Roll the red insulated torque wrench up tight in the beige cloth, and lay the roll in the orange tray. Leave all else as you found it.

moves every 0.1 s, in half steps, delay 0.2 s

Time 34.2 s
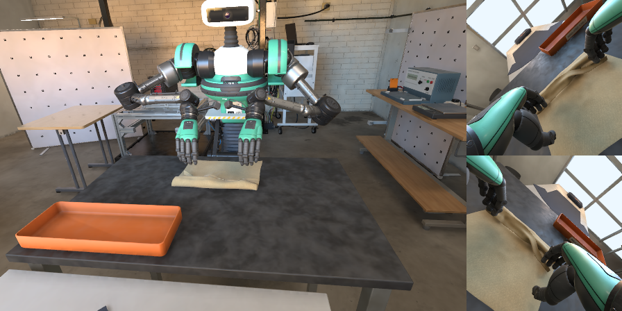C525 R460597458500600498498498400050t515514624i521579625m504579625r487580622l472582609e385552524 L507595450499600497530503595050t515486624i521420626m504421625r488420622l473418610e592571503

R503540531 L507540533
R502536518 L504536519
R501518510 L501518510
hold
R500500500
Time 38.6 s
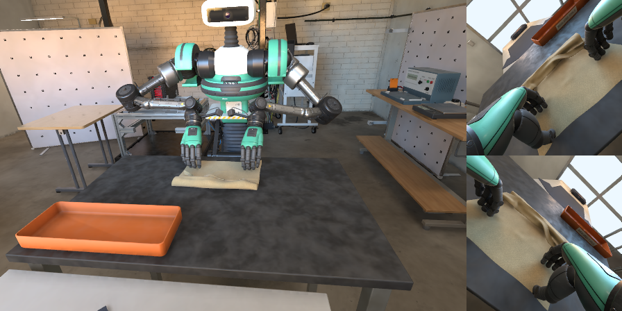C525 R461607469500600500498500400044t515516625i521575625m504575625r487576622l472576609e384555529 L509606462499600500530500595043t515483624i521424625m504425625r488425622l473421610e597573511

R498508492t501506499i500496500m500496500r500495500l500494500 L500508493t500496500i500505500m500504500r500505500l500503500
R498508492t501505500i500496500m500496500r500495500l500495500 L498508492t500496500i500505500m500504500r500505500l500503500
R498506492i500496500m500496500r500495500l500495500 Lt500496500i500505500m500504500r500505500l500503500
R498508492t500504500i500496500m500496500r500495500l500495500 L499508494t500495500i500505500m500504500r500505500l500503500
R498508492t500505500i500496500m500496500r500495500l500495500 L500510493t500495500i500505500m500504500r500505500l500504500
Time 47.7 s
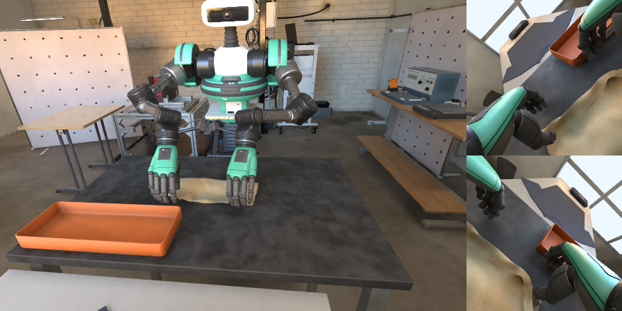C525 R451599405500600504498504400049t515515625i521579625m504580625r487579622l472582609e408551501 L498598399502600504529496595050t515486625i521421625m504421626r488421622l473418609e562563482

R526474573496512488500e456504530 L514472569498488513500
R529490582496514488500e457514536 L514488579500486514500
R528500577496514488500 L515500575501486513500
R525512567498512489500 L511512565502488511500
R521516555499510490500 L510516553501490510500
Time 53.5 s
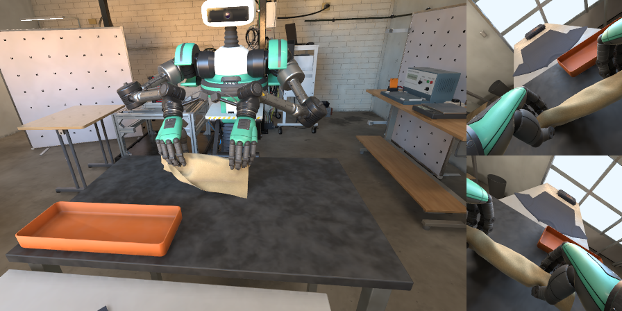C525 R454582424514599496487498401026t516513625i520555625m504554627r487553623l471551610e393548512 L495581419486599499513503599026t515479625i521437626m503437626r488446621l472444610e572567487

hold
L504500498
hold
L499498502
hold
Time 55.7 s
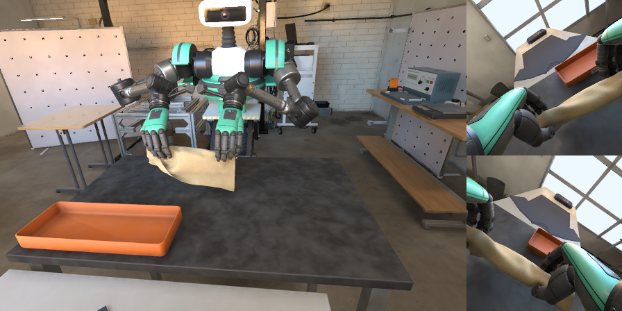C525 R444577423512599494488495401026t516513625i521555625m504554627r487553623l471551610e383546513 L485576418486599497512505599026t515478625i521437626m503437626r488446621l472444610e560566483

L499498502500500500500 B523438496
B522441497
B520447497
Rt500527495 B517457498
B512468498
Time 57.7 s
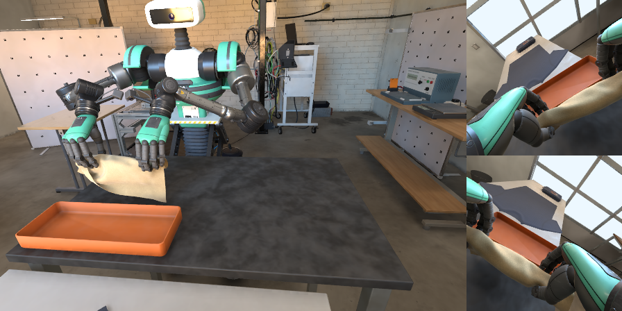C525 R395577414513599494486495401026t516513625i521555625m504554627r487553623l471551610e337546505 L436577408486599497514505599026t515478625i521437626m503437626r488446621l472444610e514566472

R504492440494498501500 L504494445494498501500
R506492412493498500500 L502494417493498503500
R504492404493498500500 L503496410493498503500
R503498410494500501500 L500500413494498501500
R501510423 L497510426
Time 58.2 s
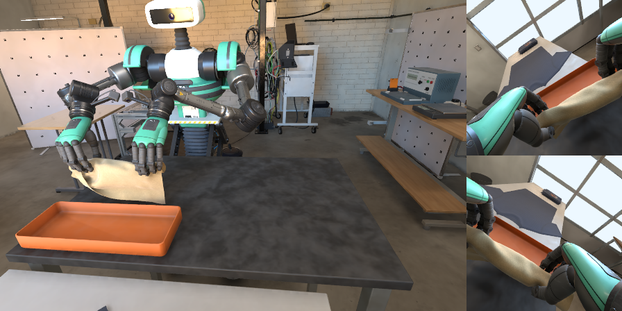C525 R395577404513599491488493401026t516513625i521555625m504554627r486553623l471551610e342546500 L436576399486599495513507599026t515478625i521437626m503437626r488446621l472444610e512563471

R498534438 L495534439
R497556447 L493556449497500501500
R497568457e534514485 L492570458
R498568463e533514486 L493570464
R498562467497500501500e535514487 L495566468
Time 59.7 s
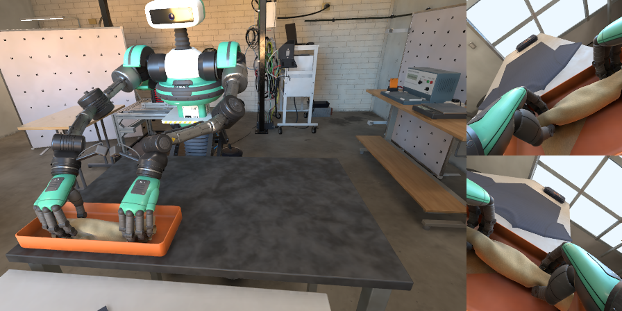C525 R393604374513599488489490401026t516513625i521555625m504554627r486553623l471551610e369551485 L434603369485598491511511599022t517476624i521440626m503437626r487446621l472444610e493559468

Lm501508497
Li500509497
hold
hold
hold
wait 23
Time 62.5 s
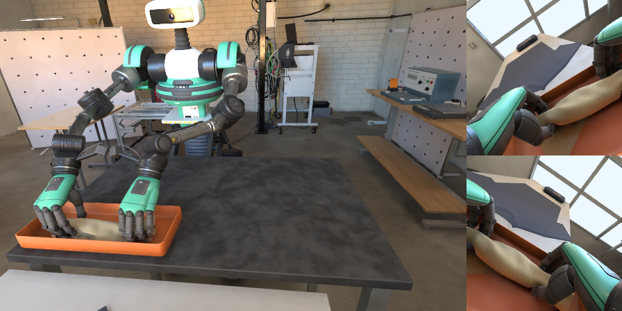C525 R393604374512599488489490401026t516513625i521555625m504554627r486553623l471551610e369551485 L434603369485598491511511599021t518475624i521440626m504437626r487446622l472444610e493559468

R498484499 L500486500
R499468497 L501470498
R497446493 L500446493l500501500
R498432492 L500432493
R498418489 L499420490
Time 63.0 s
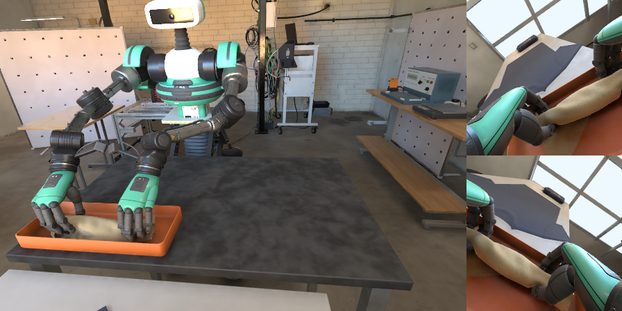C525 R393600373512599488489490401026t516513625i521555625m504554627r486553623l471551610e368550485 L434600368485598491511511599021t518475624i521441626m504437626r487446622l472444610e493558467

R498416489 L501418488
R498422489 L499422487m500509497
R497432491 L499434490e494460487
R499458494 L501458496
hold
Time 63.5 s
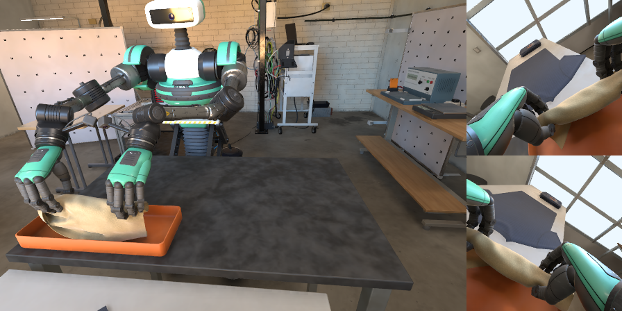C525 R393582371513598488489490401026t516513625i521555625m504554627r486553623l471551610e368543483 L434581365485598491511511599021t518475624i521441626m504437626r487446622l472445610e492551464

R500498500 Lt498483496
L500498500
Lr500502500
R499498502 Li499509497
hold
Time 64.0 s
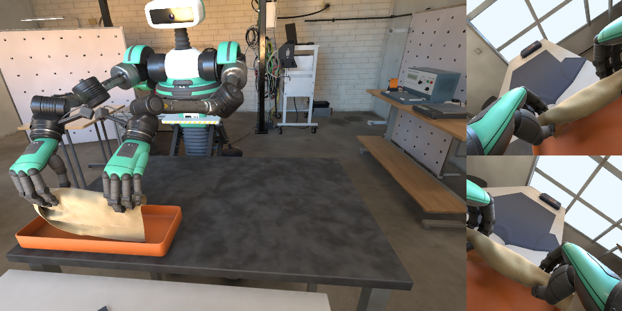C525 R393578370513599488489490401026t516513625i521555625m504554627r486553623l471551610e369540482 L434578365485598491511511599021t518475624i521441626m503437626r487446622l472445610e492547463

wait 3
R501512520 L503514521
R503528538e453524524 L505528539
R504542548 L507542548
R502542540 L505540539
R500530524 L505530525
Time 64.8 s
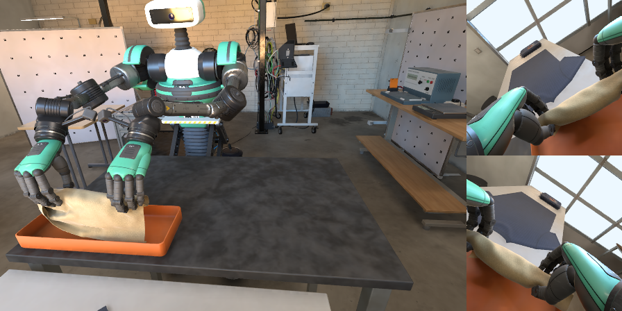C525 R393581373512599488489490401026t516513625i521555625m504554627r486553623l471551609e365543484 L434581369485598491512511599020t518475625i521441625m503437626r487446622l472445610e495552464

R501512510 L503512509
hold
hold
R497496501500502500500
hold
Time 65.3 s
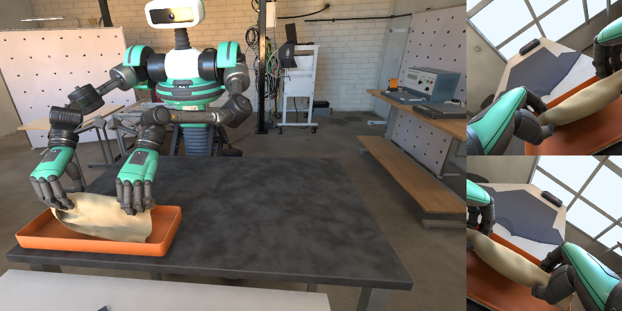C525 R394587379512599488489490401026t516513625i521555625m504554627r486553623l471551609e359547488 L434587374485598491512511599020t518475625i521441625m503437626r487446622l472445610e499558467

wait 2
R498518499 L501520498
R498540496 L502540497
R497554493 L502554494
R496550488 L501550488
R497544483 L498546484
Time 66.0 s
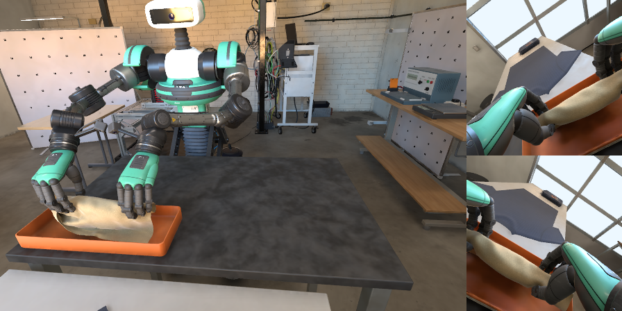C525 R394590379512599488488490401026t516513625i521555625m504554627r486553623l471551609e360548488 L434589374485598491512511599020t518475625i521441625m503437626r487446622l472445610e499559467

R498538482 L499538483
R498530484 L500530486
R498522489 L501522488m501509497
R497512493 L500512493
hold
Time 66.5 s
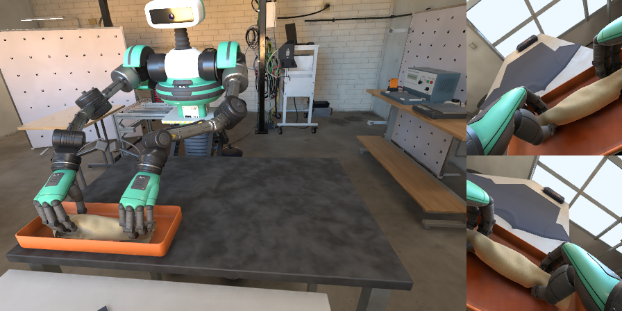C525 R393601375512599488488490401026t516513625i521555625m504554627r486553623l471551609e367551486 L434601370485598491512510599020t518475625i521441626m503437626r487446622l472445610e494559468

hold
hold
R499500502500500500500t500525496i500495498m500493497r501497498l501501500 L502504501t498485497i500506498m500507498r500499500l500498500
R499498504t499516498i500506500m500506499r500507499l498510501 L502504504t498495499i500496500m500498499r500492500l499489501
R501498506t499505499i500517500m500518498r500518500l499522501 L503502507t497506500i500485500m500489499r500480500l500479500
R501496506t499500499i500519500m501520498r500521500l501525500 L504502508t497511500i500485500m501489499r501478500l500482500
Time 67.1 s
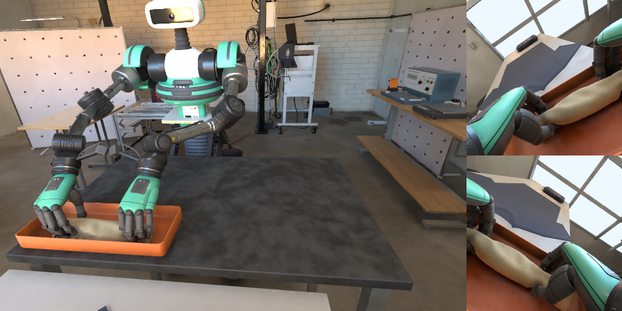C525 R393604374513598488489489401026t516514625i521555625m504554627r487554623l471551610e368551485 L434602369484598491511511599020t518474625i521442625m504437627r487445622l472445610e493559468

R503498507i500518499m501516498r502515498l502516499 L502500508t497513500i500485500m501487499r501485499
R502498508i500509500r501508498l502509499 L500498507t499507500m500493500l501492499
R502498508i500503500m500505500r501504499l501504499 L498494506t500502500i500496500m500497500r500498499l501495499
R500494507r500502500 L499492504
R501482506 L499482504
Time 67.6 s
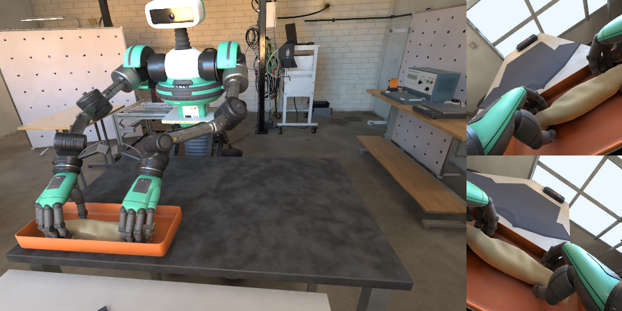C525 R393603375513598488488489401047t515516624i521579625m504577625r488577622l472578610e366552486 L434603371485598491511511599048t515485624i521422626m504421625r488422622l472423610e495561468

R501468503m500499500 L501468503
R501454503m500499500e485478497 L501454503
R500446507 L501446506
R497440519501498498500 L505440518502502501500e526488493
R494440534504496498500 L509438533504504501500
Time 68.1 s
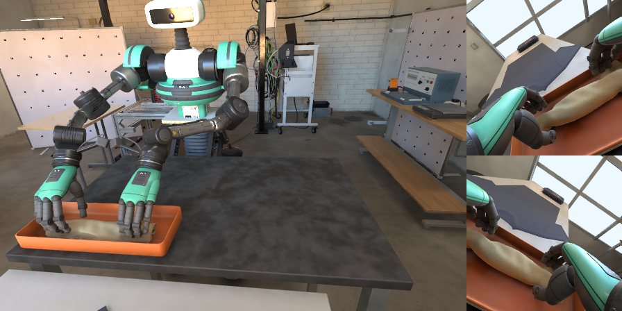C525 R393598377512598488488490401048t515515624i521579625m504578625r488578622l472580609e363550487 L434597372485598491511511599048t515485625i521422626m504421626r488421621l473419609e497560468

R489438553505494496500 L517438550506506502500
R488438569508490496500 L521438565508510503500
R483440590509488494500 L528440584509512504500
R480442605510486492500 L531440598511514505500
R480448605510486492500 L530448599513514506500
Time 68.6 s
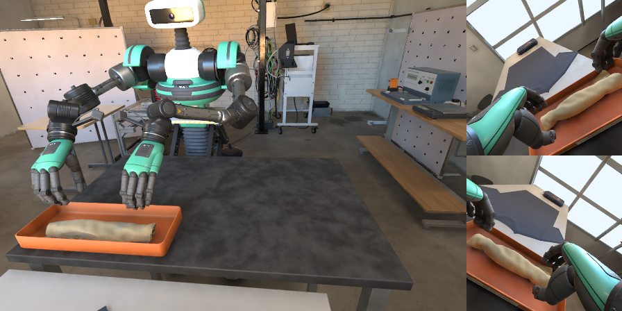C525 R392583387515598491492492401048t515515624i521579625m504578625r488579622l472580609e352547492 L437583381483598495515508599048t515485625i521422626m504421626r488421621l473419609e506560468

R483456590510488492500e442482550 L526456587511512505500
R491476557508492496500 L515474553508508503500
hold
L502500501
R499500497 L501502498503500499500
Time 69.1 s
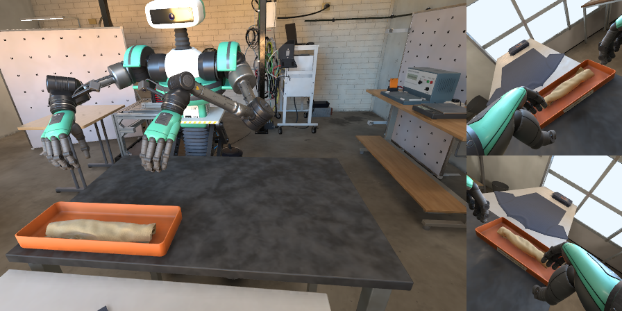C525 R388572409520598499501499400048t515515624i521579625m504578625r488579622l472580609e336544505 L444571403480598504525502597048t515485625i521422626m504421626r488421621l473419609e519563472

hold
hold
hold
L500498500
hold
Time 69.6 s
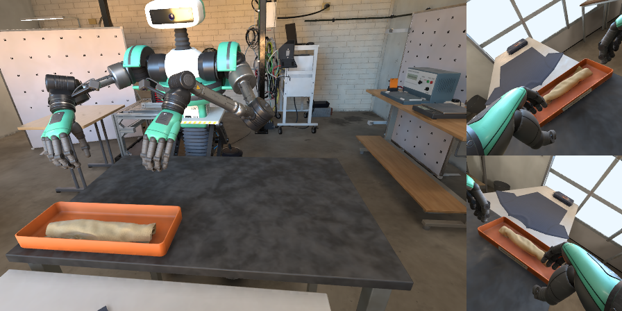C525 R389572409521598500502500400048t515515624i521579625m504578625r488579622l472580609e336544505 L444571403480598505525500597048t515485625i521422626m504421626r488421621l473419609e519563472

R500500500
hold
hold
hold
hold
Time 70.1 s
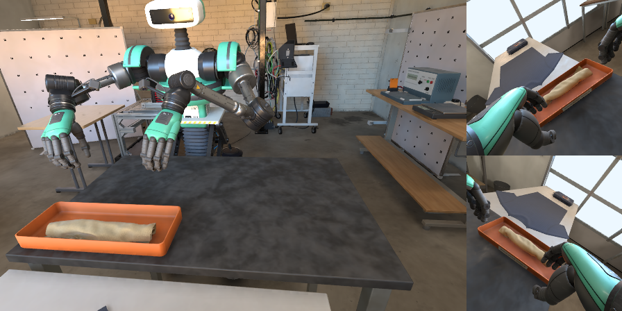C525 R389572409521598500502500400048t515515624i521579625m504578625r488579622l472580609e336544505 L444571403480598505525500597048t515485625i521422626m504421626r488421621l473419609e519563472

hold
hold
hold
hold
hold
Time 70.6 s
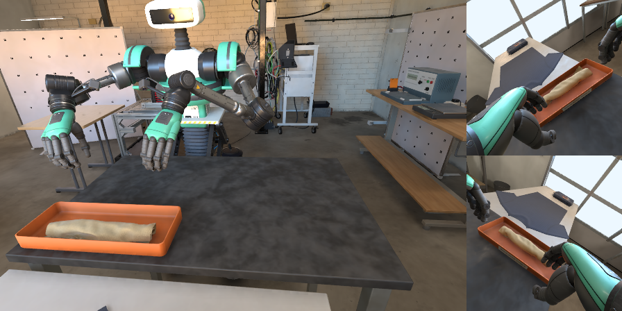C525 R389572410521598500502500400048t515515624i521579625m504578625r488579622l472580609e336544505 L444571403480598505525500597048t515485625i521422626m504421626r488421621l473419609e519563472

done
